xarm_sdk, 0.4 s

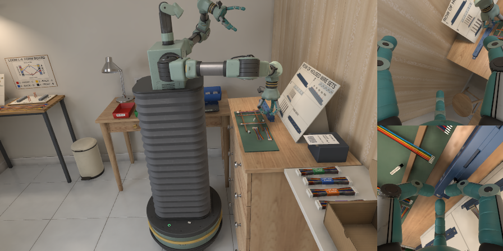R 547 -112 981, -4 -8 -100, 100 1 -4, 21, tips 0 -19 132, 16 9 133, -16 9 132. L 407 248 1430, 77 -40 -49, -56 -79 -25, 142, tips 0 82 147, 71 -41 147, -71 -41 147. Base. Camera 228 -1411 1588, -9 89 -45, 99 5 -9
right.set_servo_cartesian([547.3, -112.3, 981.0, -177.8, 4.3, 90.6])
right.set_gripper_position(123)
right.move_thumb(0.0, -18.5, 132.3)
right.move_index(15.8, 9.1, 132.6)
right.move_middle(-15.8, 9.0, 132.2)
left.set_servo_cartesian([407.3, 247.5, 1429.6, -152.9, -56.5, -58.8])
left.set_gripper_position(850)
left.move_thumb(0.0, 82.0, 146.6)
left.move_index(71.1, -41.1, 146.5)
left.move_middle(-71.1, -41.0, 146.5)
base.move(0.0, 0.0, 0.0)

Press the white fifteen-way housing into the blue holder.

right.set_servo_cartesian([546.4, -112.3, 960.1, -177.7, 4.5, 90.6])
right.set_gripper_position(124)
right.move_thumb(0.0, -17.7, 132.3)
right.move_index(16.0, 9.0, 132.5)
right.move_middle(-15.9, 9.0, 132.1)
left.set_servo_cartesian([407.3, 247.6, 1429.6, -153.0, -56.5, -58.8])
base.move(0.0, 0.2, 0.0)
